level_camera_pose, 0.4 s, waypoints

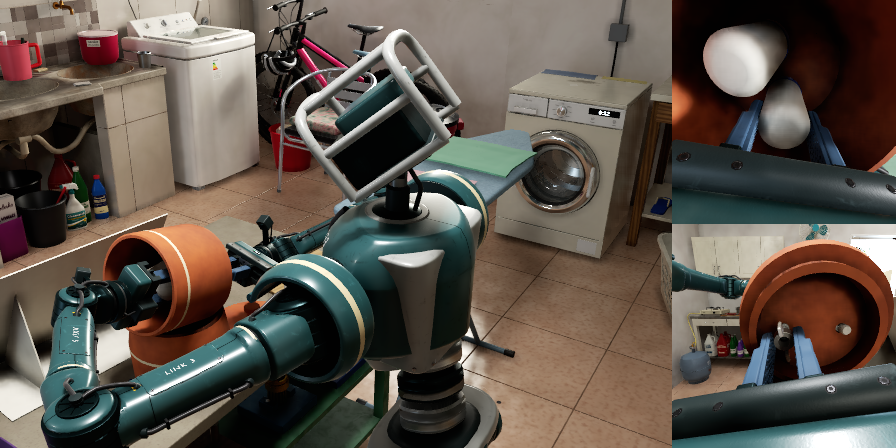R -224 649 1195, -52 -23 -82, -80 -22 56, 22. L -290 620 1095, 53 24 81, 50 -86 -7, 48. Base. Camera 865, 0 41 91, 100 0 0
R444662549448477418420478556022 L427655524553524581550414493048 B500500500

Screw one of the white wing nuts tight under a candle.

R444662548448477418420478556012 L427655524553524581550414493046
